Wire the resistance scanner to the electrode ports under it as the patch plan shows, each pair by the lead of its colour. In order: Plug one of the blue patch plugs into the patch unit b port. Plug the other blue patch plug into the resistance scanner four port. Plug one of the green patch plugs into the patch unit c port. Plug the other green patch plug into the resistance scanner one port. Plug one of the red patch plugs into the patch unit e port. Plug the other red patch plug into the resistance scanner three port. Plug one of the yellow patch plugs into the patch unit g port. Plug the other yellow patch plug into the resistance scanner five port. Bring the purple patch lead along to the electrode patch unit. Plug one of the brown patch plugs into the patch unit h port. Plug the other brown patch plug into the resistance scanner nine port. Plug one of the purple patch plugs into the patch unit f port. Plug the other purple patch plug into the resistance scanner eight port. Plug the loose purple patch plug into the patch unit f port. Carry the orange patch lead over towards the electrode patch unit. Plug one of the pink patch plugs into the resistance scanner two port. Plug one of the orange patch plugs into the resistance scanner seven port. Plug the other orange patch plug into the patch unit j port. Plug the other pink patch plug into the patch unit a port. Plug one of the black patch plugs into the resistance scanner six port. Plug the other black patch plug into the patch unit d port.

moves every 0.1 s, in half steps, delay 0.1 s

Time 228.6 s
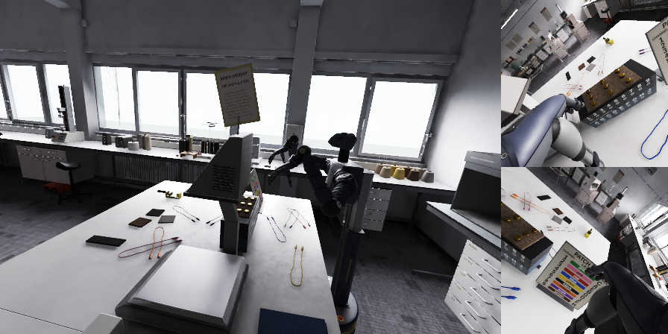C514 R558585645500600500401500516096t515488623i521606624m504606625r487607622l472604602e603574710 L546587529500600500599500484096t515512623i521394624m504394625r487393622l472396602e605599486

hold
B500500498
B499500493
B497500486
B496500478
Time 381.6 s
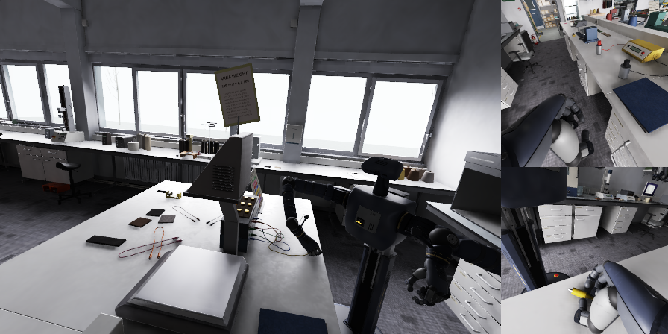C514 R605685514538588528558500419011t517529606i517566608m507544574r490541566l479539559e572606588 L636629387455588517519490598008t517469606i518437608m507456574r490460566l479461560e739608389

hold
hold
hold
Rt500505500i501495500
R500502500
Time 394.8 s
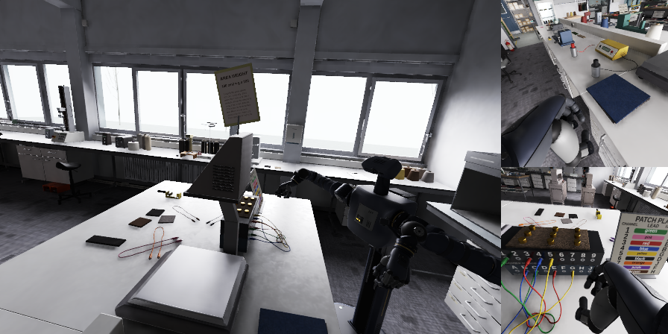C514 R562629578481588456417510554007t517532607i518563608m506543574r490540566l479539560e633608649 L614629405460588527539490591008t517469606i518437608m507456574r490460566l479461560e717608385

R501500502 B490501442
L500498500 B489501438
B488501436
B488501433
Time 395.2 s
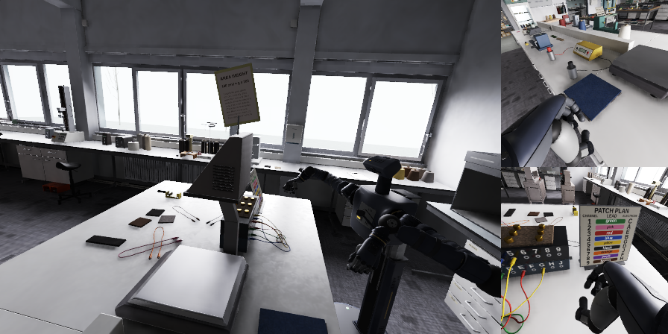C514 R579629603474588460428510568007t517532607i518563608m506543574r490540566l479539560e660608659 L598629423466588533555490583008t517469606i518437608m507456574r490460566l479461560e697608385

B488501429
L500500500 B487501426
L500500502 B486501424
B486501422
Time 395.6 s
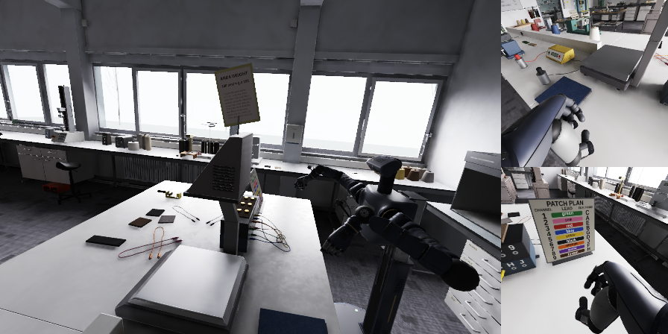C514 R604629628466588466444510582007t517532607i518563608m506543574r490540566l479539560e695608665 L584629448474588540572490569008t517469606i518437608m507456574r490460566l479461560e672608389

B486501420
R502498500 B485501418
B485501417
B485501415
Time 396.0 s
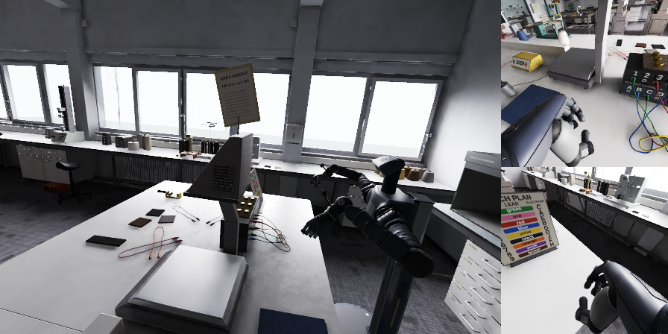C514 R638629649458588476466510594007t517532607i518563608m506543574r490540566l479539560e735609663 L575629480484588545587490549008t517469606i518437608m507456574r490460566l479461560e646608400

B485501414
B484501413
B484501413
R502500499 B485501413
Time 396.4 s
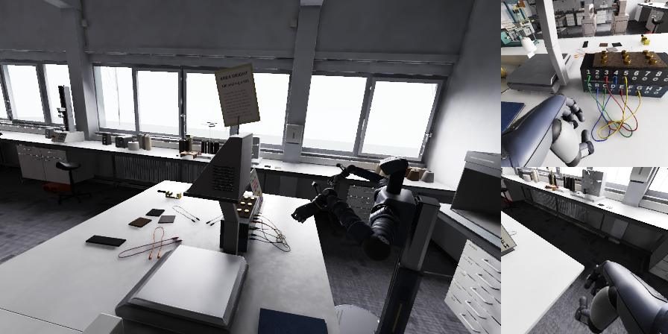C514 R679629661454588487491510599007t517532607i518563608m506543574r490540566l479539560e776609650 L574629514497588548596490525008t517469606i518437608m507456574r490460566l479461560e623608419

B485501414
B485502415
B485502415
B485502417
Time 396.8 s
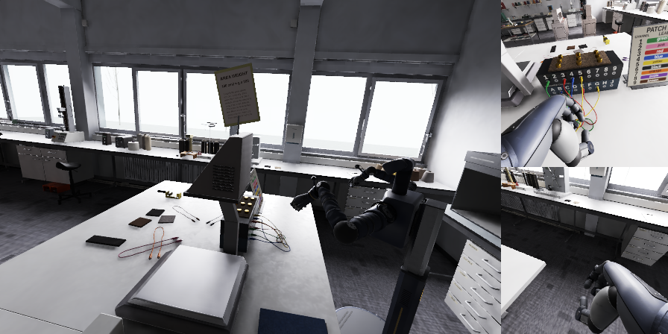C514 R722629662452588500518510598007t517532607i518563608m506543574r490540566l479539560e813609626 L582629548509588547600490499008t517469606i518437608m507456574r490460566l479461560e605608443

B485501419
B486501421
B486501422
B486501424
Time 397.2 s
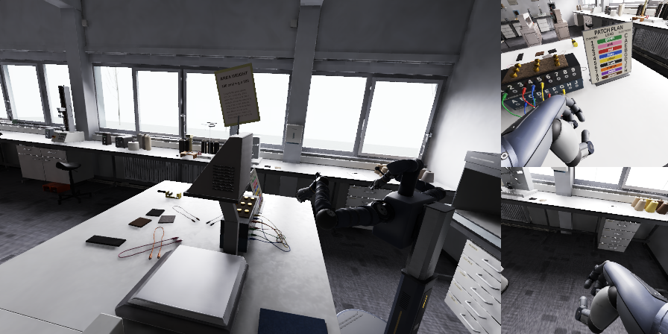C514 R761629653453588512541510591007t517532607i518563608m506543574r490540566l479539560e841609596 L598629576520588543596490475008t517469606i518437608m507456574r490460566l479461560e594608470

B487501427
B488501430
R498500499 B488501433
B489501437
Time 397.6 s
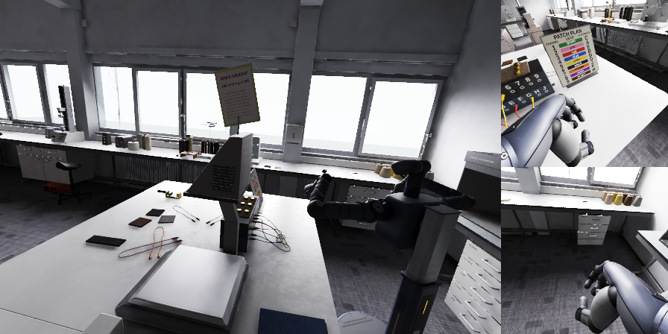C514 R794629637457588522560510579007t517532607i518563608m506543574r490540566l479539560e859609563 L618629598529588538588490454008t517469606i518437608m507456574r490460566l479461560e590608496

B490501441
L498500500 B490501444
R498500502 B490501448
B491501452
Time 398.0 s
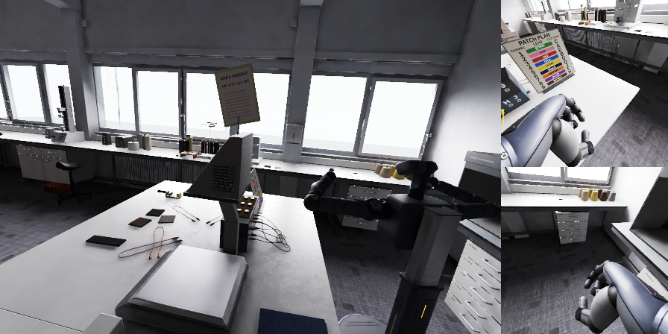C514 R817629619461588529573510567007t517532607i518563608m506543574r490540566l479539560e868609534 L636629612536588532579490439008t517469606i518437608m507456574r490460566l479461560e591608517

L498500498 B492501456
B493501461
B494501466
B495501470
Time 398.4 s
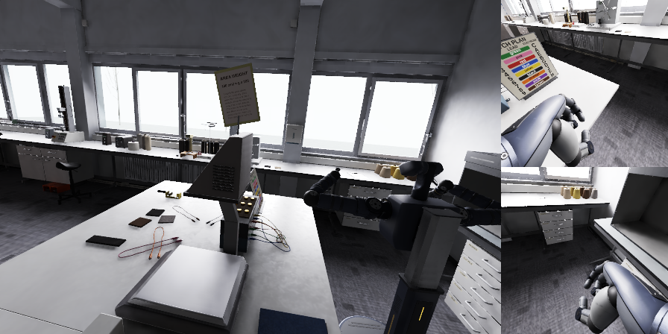C514 R831629604466588534581510558007t517532607i518563608m506543574r490540566l479539560e871608511 L651629620539588527570490430008t517469606i518437608m507456574r490460566l479461560e595608532

B496501474
B497501479
B497501484
R498500502 L498500498 B498501489
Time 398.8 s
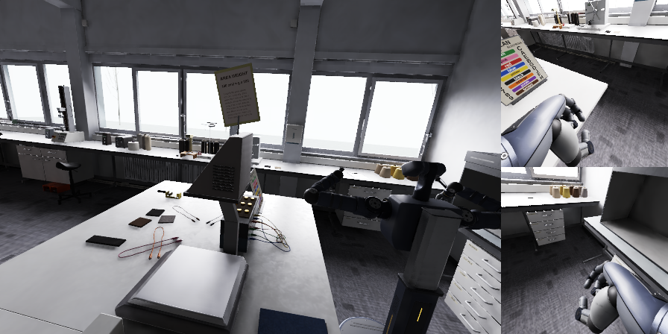C514 R838629595468588536585510551007t517532607i518563608m506543574r490540566l479539560e872608498 L660629624541588524565490425008t517469606i518437608m507456574r490460566l479461560e598608541

B499501495
B501501499
B506501501
B513501502
